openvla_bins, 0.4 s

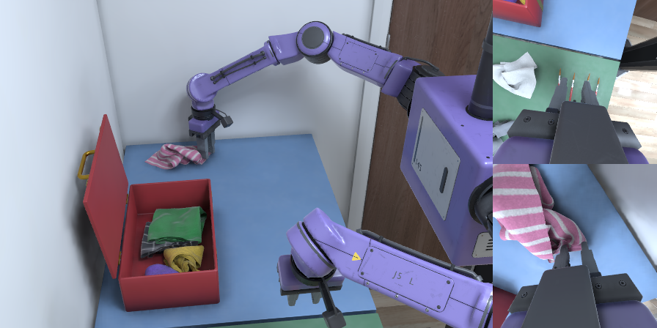R -117 -38 1584, 3 82 57, 47 -51 72, 25. L 97 223 907, -2 55 83, 99 -8 7, 30. Base. Camera 890, -2 -82 -57

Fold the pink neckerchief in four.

128 130 129 128 128 128 69 128 128 128 128 128 128 82 128 128 128
